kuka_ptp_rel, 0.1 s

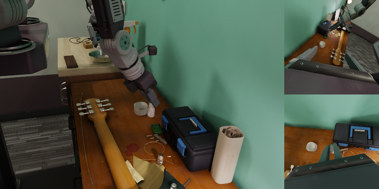R joints 26 48 121 119 26 18, 481 -278 867, 51 18 -84, 34 -94 1, 16. L joints 15 41 121 70 61 32, 396 53 980, 8 -83 -56, -96 -21 17, 110. Torso joints 693. Camera 219 -947 1251, 28 85 -45, 95 -30 3

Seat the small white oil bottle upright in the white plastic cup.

R: PTP_REL {A1 -3.08, A2 -0.04, A3 0.32, A4 0.37, A5 0.23, A6 -0.67}
R: GRIP(0.0)
